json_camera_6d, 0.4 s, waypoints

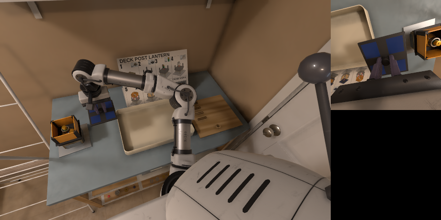R -296 0 715, -8 60 80, -92 27 -29, 21. Base. Camera 789, 9 -59 -80
{"arm": {"position": [-0.296, 0.000, 0.715], "rotation": [0.389, 0.757, -0.525, -0.918, 0.271, -0.290], "gripper": 0.021}, "base": [0.000, 0.000, 0.000]}

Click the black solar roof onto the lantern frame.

{"arm": {"position": [-0.450, 0.028, 0.659], "rotation": [0.404, 0.756, -0.515, -0.911, 0.285, -0.297], "gripper": 0.000}, "base": [0.000, 0.000, 0.000]}
